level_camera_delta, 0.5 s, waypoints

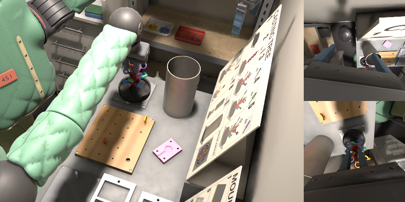R -30 752 779, 6 97 23, -95 -1 31, 22. L 294 578 808, 0 100 0, -58 0 -81, 110. Camera 899, 3 76 65, 100 -5 0

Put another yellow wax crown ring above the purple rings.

R501500500500500500506 L500500500500500500500
